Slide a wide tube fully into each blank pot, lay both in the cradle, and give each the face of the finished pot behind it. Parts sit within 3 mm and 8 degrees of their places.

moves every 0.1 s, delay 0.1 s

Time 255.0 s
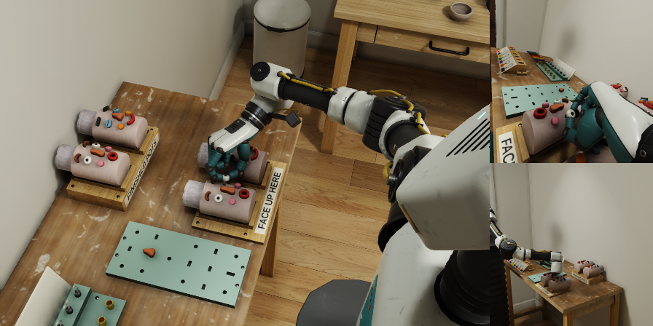C552 R492756438483584449416460463005t517532606i518561608m507545565r490541558l478541552e570694422

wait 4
R500497498
hold
R500498498
hold
Ri501495497r500501499
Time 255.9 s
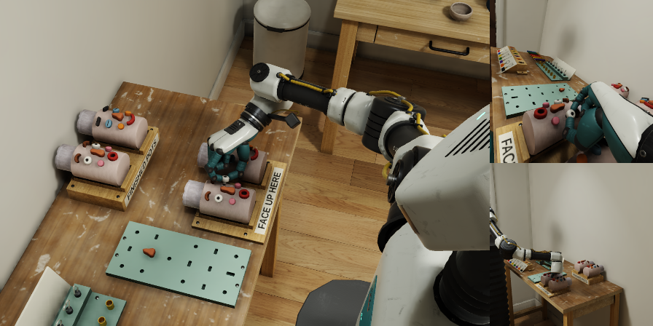C552 R492756438483584449416461462005t517532606i518561608m507545565r490541558l478541552e570694422

hold
R500500498
R499502497
R499502497
R499502497501500500500
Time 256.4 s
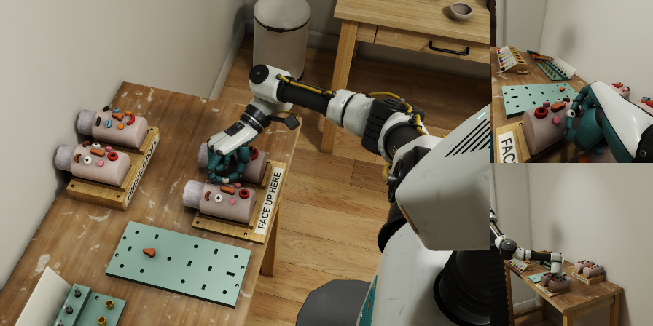C552 R492757438483584449416461462005t518532606i518560608m507545565r490542557l478541552e569695422

hold
R500499498
hold
hold
R500499498
R500500498
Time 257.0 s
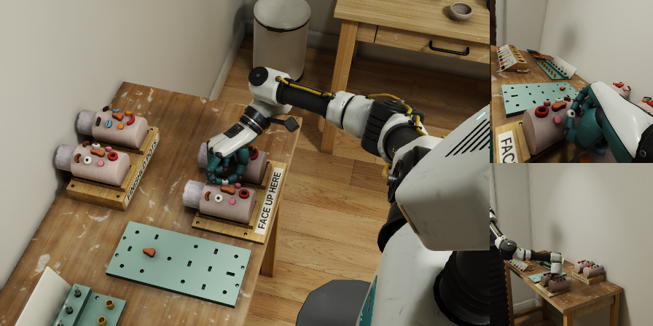C552 R492758437483585450416461462005t518532606i518560608m507545565r490542557l478541552e569695421

hold
R499498498i501496498
Rt500501500i500499500
R499498498t500499500i500501500
Rt500496501i500503500
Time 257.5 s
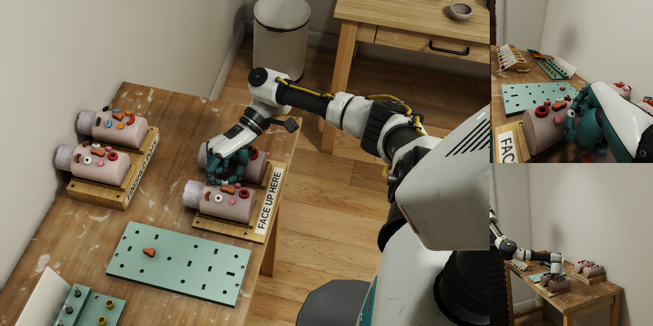C552 R492758437483585450416461462005t518532606i518561608m507545565r490542557l478541552e569696421

Rt500496500i500504499
hold
hold
Rm500499504r500499502l500499502
Rm500500506r500499504l500500503
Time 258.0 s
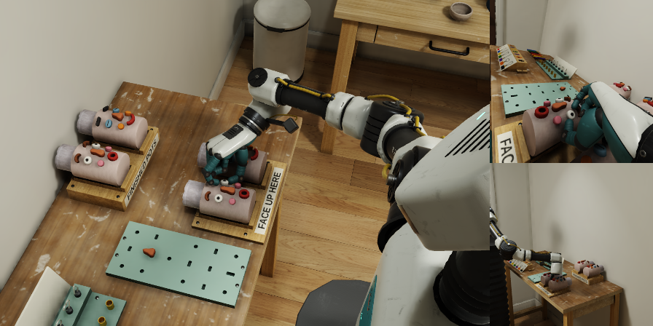C552 R491759437483585450416461462012t518528607i518565607m507545565r490542557l478541552e569696421

R501494501t500501500m500500506l500500504
R501490503m500500505l500500503
R501488504r500500502
R500486502501498500500m500500502r500500502l500500502
R494483496503495500500r500500502
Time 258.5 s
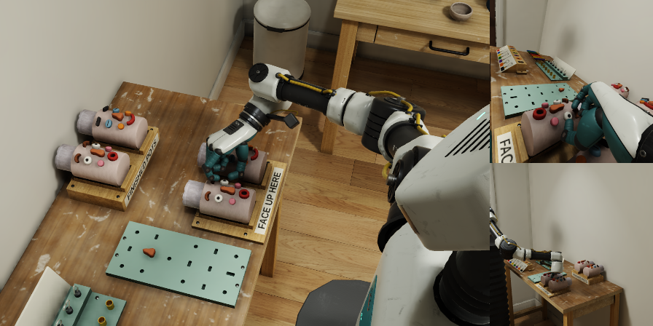C552 R492756439483585450416461462011t518528607i518565607m507544573r490541562l478541556e570694422

R487479490506492500500r500500502
R480480482509489501500r500500502l501499501
R476482477510487501500r500500502
R474486473511486501500
R474490473511485501500r500499501l500499501
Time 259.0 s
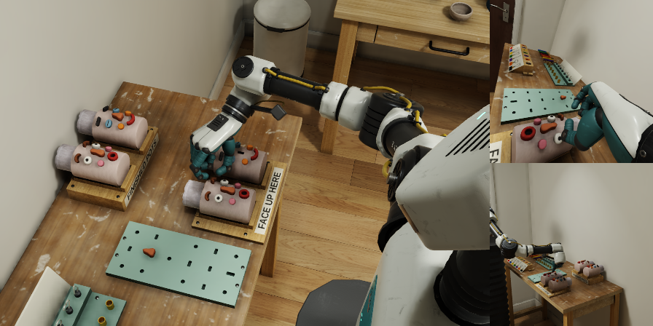C552 R485747433490590458424466445011t518529607i518565607m507544574r490541565l478540559e568694423

R474498473511485501500
R474504473510486501500
R474508473510486501500
R475510474511485501500l501500500
R475516473511485501500
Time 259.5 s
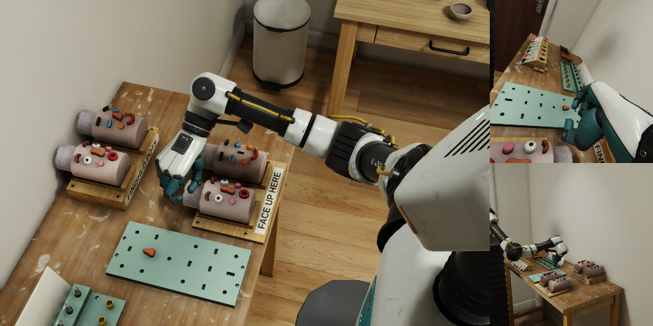C552 R471748420497597474442477422011t518529607i518565607m507544574r490540566l478539560e552705413

R475523473511486501500
R476528473511486501500
R477531474511486501500
R481531478510488500500
R486528484508491500500
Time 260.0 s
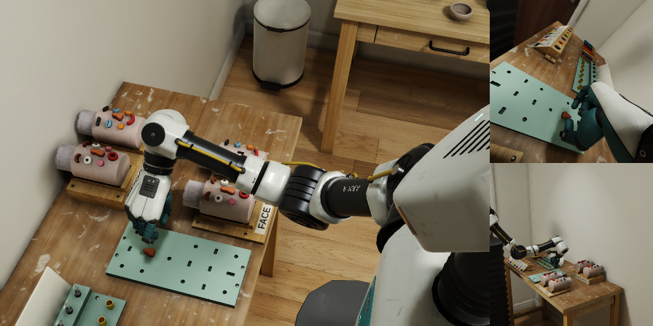C552 R458761407500600493466493406011t518529607i518565607m507544574r490540566l479539560e531713395

R492521491
R498513496
R501505500501500501500
hold
hold
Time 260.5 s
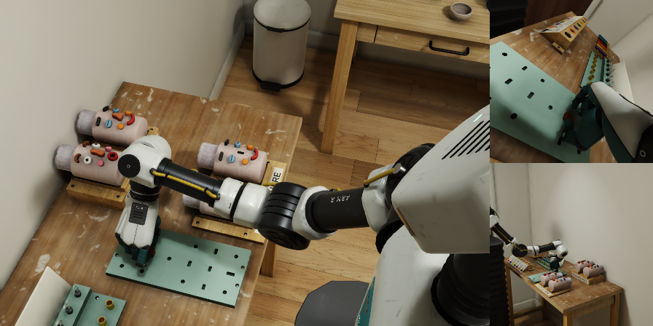C552 R454772403500600500473500404011t518529607i518565607m507544574r490540566l479539560e524714387

R500498498500500500500
hold
hold
R501502499
R501506500
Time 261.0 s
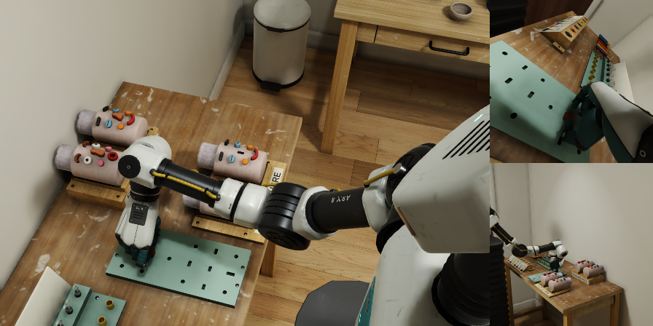C552 R454772403500600500474500404011t518529607i518565607m507544574r490540566l479539560e523714387

R500506499
R500503499
hold
hold
Rt500505500i500496501
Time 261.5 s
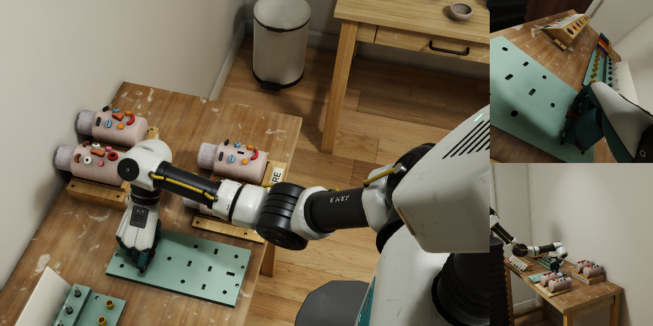C552 R453775404500600500474500404011t518529607i518565607m507544574r490540566l479539560e522713387

hold
Ri500495500
Rt500497499i500499499
Rt500500498i500497498r500500499l500500499
Rt500502498i501496498m500500497r500500497l500500497
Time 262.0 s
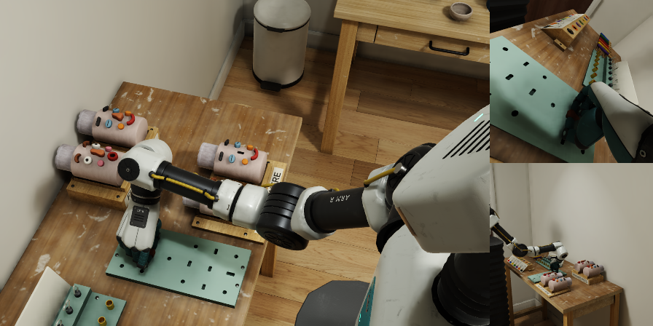C552 R454775404500600500474500404007t518531606i518562608m507544574r490540566l479539560e523713387

hold
Rt500504499m500500497r500500497l501500497
Ri500496499m500500497r500500497
R501495499m500500497l501501498
R501491499m500500497r500500497l500500498
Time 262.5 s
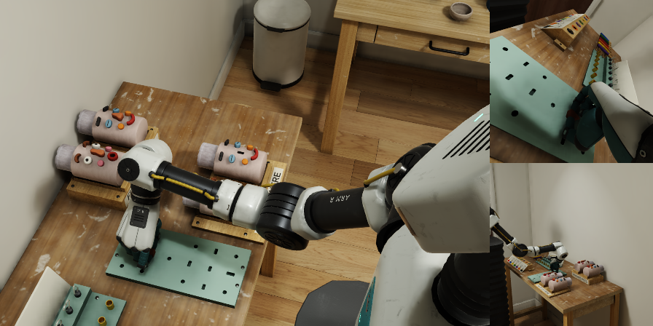C552 R454774404500600500474500404005t517532606i518561608m507544569r490540561l479539555e523713387

R501488500m500500497r500501498l500500498
R502486501
R508481508
R515476517500500499500i501496498m500501498r500501499l500501499
R522474527499500499500
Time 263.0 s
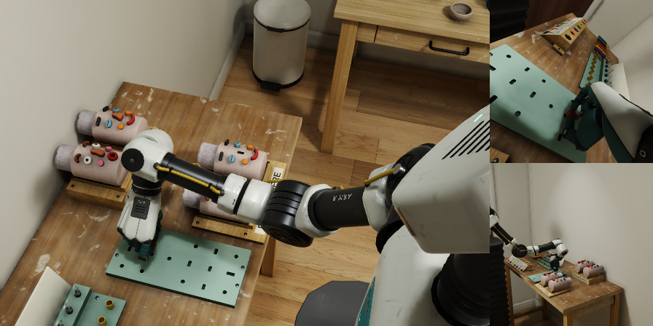C552 R456767406500600500474500404005t517533606i518561608m507544566r490541559l479540553e525714389

R527475532498500499500
R530475535499500499500r499501499l500501499
R530476535499500499500
R531479535
R533481536499501499500
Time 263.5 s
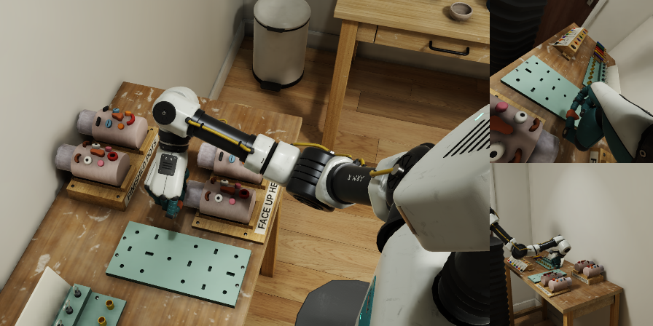C552 R470755424502600498474499404005t517533606i518561608m507545564r490542557l478541552e537709404

R534484536
R534486536
R534489536499501500500
R535493536
R536496536500501501500
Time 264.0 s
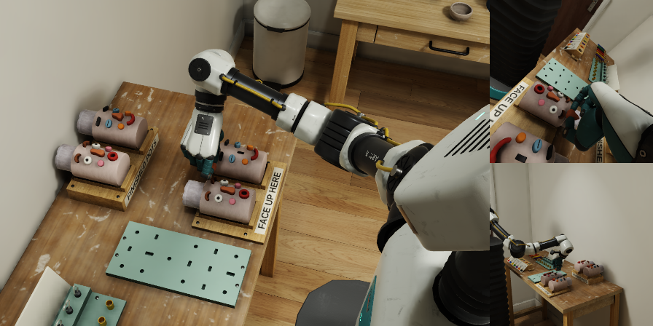C552 R488749444502600497472497404005t517533606i518561608m507545564r490542557l478541552e550699418

R535500533
R529505527
R520509518500500501500
R510510508
R504508502501500500500
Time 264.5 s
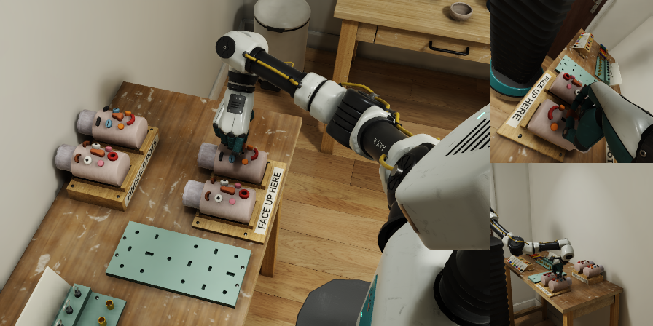C552 R502752458500600496471496404005t517533606i518561608m507545564r490542557l478541552e555692423

R500504498
hold
hold
hold
R501500498
R500502498500500501500
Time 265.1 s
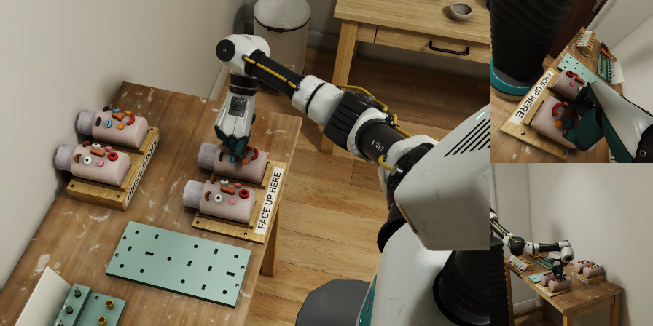C552 R502754459500600497471497404005t517533606i518561608m507545564r490542557l478541552e553693423

R500503498
R500502498
hold
Rt501502499
hold
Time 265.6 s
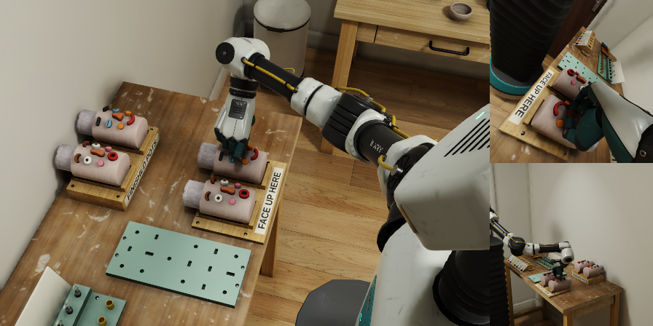C552 R502756458499600497471497404005t517533606i518561608m507545564r490542557l478541552e553694422

hold
hold
hold
R502498498
hold
hold
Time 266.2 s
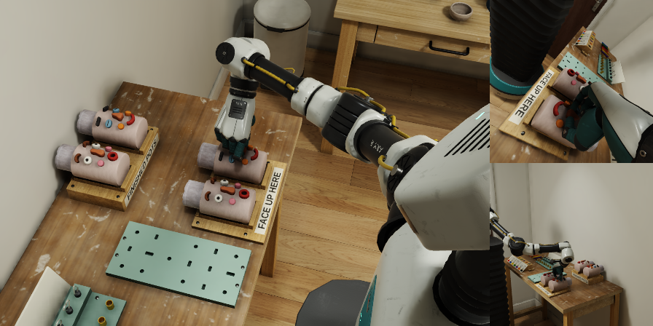C552 R502756458499600497471497404005t518533606i518561608m507545564r490542557l478541552e553694422

hold
R501499499
R501500498i500497498
R500500498t500501500i500499500
Rt500499500i500501500
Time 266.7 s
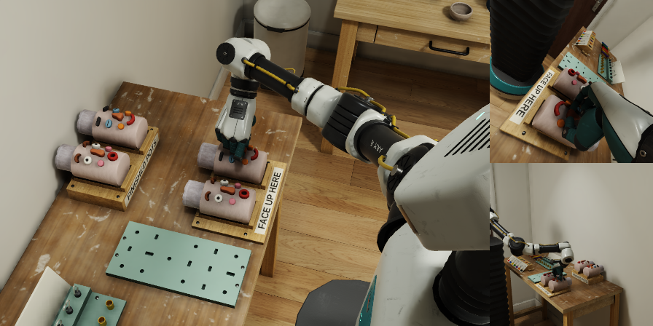C552 R503756458499600497471497404005t518533606i518561608m507545564r490542557l478541552e553694422

Rt500496500i500503500
R501498498t500496501i500503500
Rt500497500
R501497498t500499500i500502500m500499502r500499502l500499501
R501493498
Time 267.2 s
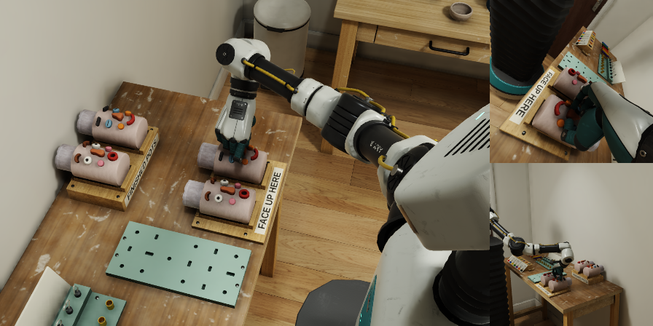C552 R502756459499600497471497404011t518528607i518564608m507545564r490542557l478541552e552694422

R501489498m500499504r500499504l501498502
R500485498500501500500t499500500m500500506r500499504l501498503
R499484498501502499500t499502500i499499500m499500508r500499506l501499506
R498486497503506496500t500503499i500497499m499500505r500500504
R495489496504510494500t500503500i500497500m500500503r500500503
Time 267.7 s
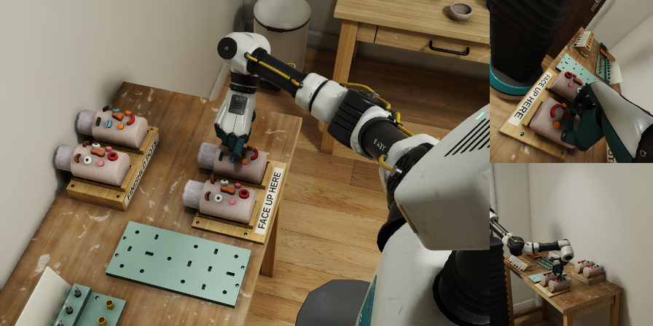C552 R502752458500600497470497405011t518529606i518565608m506544572r490540563l479539556e556692424

R493493495505513492500t500501499i500498499m501500500r500501500
R492496496506515491500t500501500i500499500m500500501r500500501
R491499496507516491500i500498499m500500499r500500499
R491500496507516491500t500499501i500500501m500500501r500500501
R491499495507516490500t500500501
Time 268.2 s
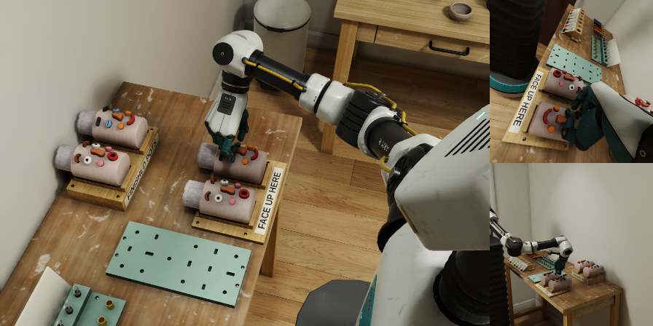C552 R500749458513599504452510413007t518531606i518563607m506543574r490540566l479539559e559693423

R491499496507516490500m500500501
R491499496507516490500
R491499496507516490500
R491499496507516490500i500500499
R491499496507516491500
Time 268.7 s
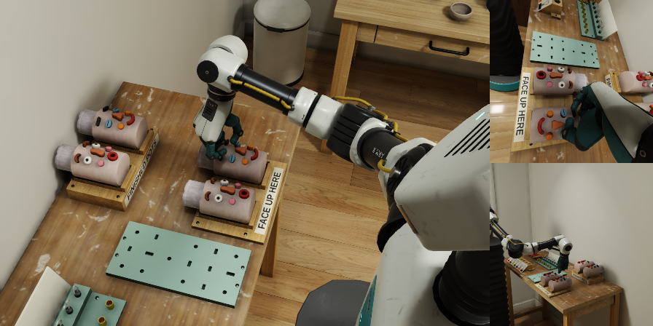C552 R495750456535593510431533435007t518531607i518563608m507543575r490540566l479539559e554698419

R492500496507515491500
R492500497507515490500
R492500497507515490500
R491500497508516490500
R491500497508516490500
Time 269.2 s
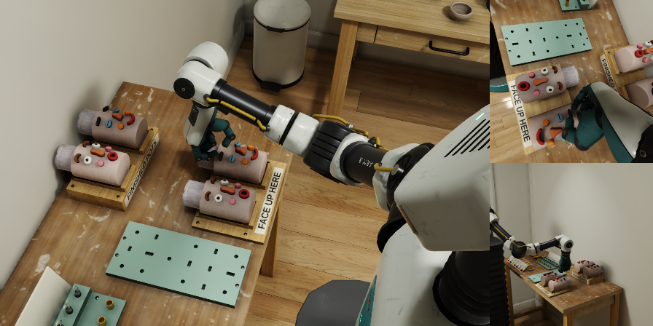C552 R491750455554584507424552462007t518531607i518563607m507543575r490540566l479539559e543703413

R492499497507515490500
R492499497507515490500
R492500497507516490500
R492500497507516490500
R493499497507516491500
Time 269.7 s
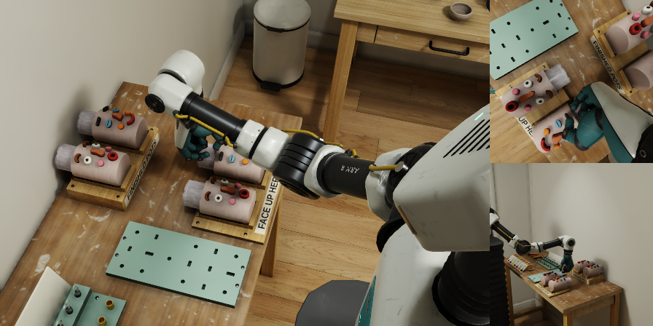C552 R487750454569572499428569491007t518531607i518563607m507543575r490540566l479539559e529703406

R497499496507515494500
R502499494508515498500
R508499492508516501500
R511498491509517504500
R513497490509517506500
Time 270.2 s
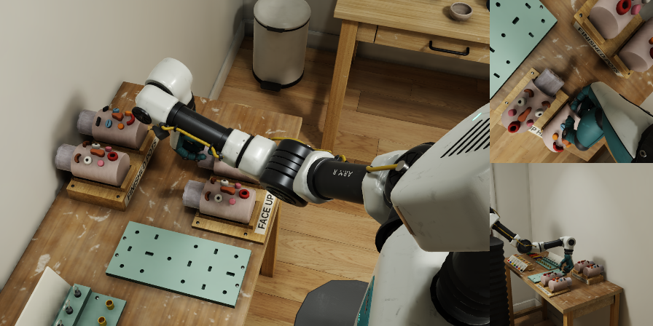C552 R486751451573567487436574521007t518531607i518563607m507543575r490540566l479539559e526704403

R513498489509517507500
R512498490508517506500
R512498489508517506500
R512498490508517506500
R513498489508517506500
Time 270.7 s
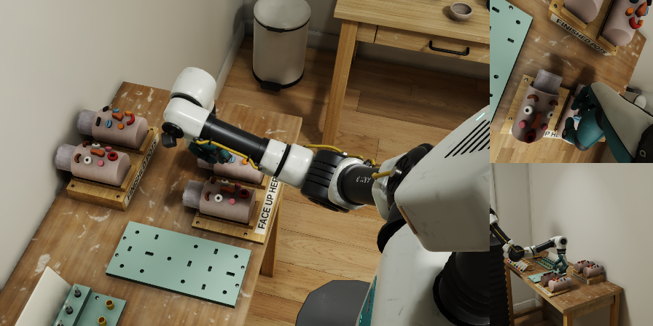C552 R492751446559577478440561551007t518531607i518563607m507543575r490540566l479539559e545712404

R512498489509517506500
R512498489509517506500
R512498489508517506500
R512498489508517506500
R512499489509517506500
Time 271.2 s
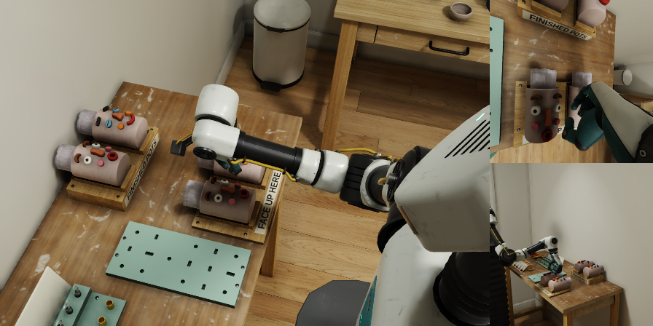C552 R498751441543587475454545576007t518531607i518563607m507543575r490540566l479539559e562713405

R512499489509517506500
R512499489508517506500
R512499489508517506500
R511499488508517506500
R511499488508517506500
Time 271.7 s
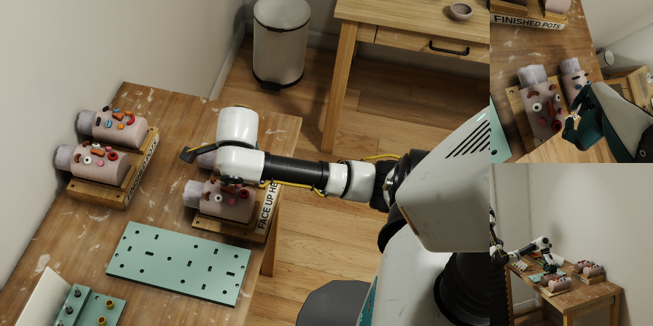C552 R503751436525595479476527593007t518531607i518563607m507543575r490540566l479539559e574715402

R511499488509517505500
R511499488509517505500
R511499488508516506500
R512499488508516506500
R511500489508516505500
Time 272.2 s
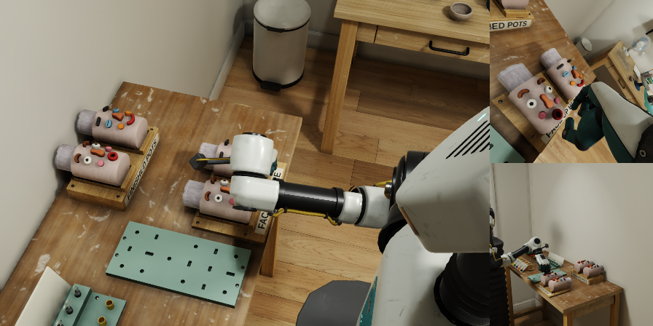C552 R509751430509599489504511599007t518531607i518563607m507543575r490540566l479539559e580720392

R509503489508515505500
R505512492506511504500
R502520495503507502500
R499524498
R497522500501501500500
